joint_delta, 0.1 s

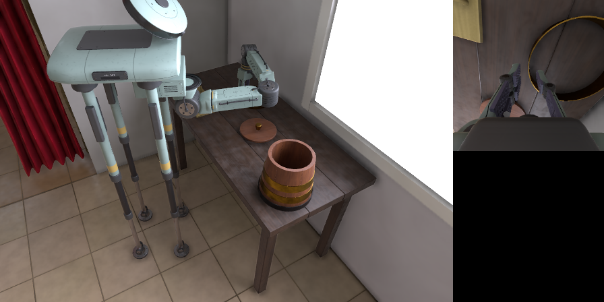R joints 5 93 -84 106 100 -97 -26, 528 346 88, -8 -7 -99, 78 61 -11, 30. Torso joints 599. Base. Camera 293 -1200 1103, 7 72 -69, 100 -8 1

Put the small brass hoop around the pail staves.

R504488489507486509502500
